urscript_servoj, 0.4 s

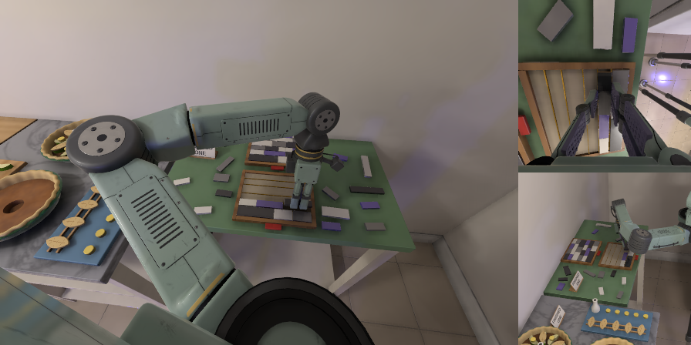R joints -73 104 83 125 65 92 21, 566 43 850, -17 -4 -98, -95 -26 17, 21. Torso joints 586. Base. Head 22 48. Camera 229 29 1314, 62 25 -74, 37 -93 0
servoj([-1.2658, 1.8174, 1.4430, 2.1824, 1.1353, 1.5995, 0.3731])
rq_move(209)
set_torso([0.586])
set_base([0.000, 0.000, 0.0000])
set_head([0.3770, 0.8382])

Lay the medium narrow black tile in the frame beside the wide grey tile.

servoj([-1.2695, 1.8121, 1.4503, 2.1908, 1.1419, 1.5950, 0.3714])
rq_move(222)
set_base([0.000, 0.000, 0.0001])
